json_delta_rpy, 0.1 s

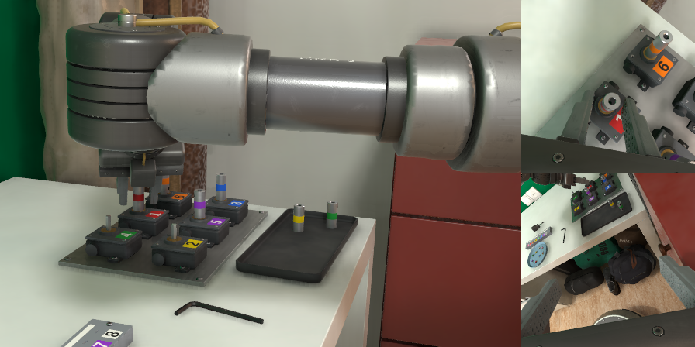R 452 77 1020, -8 81 -59, 93 -16 -34, 110. L 396 757 786, 56 23 -80, 39 -92 0, 32. Camera -583 427 1098, 95 15 -26, 16 -99 3

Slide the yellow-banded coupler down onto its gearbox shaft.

{"left": {"position": {"x": 0.1, "y": -0.2, "z": 4.4}}}
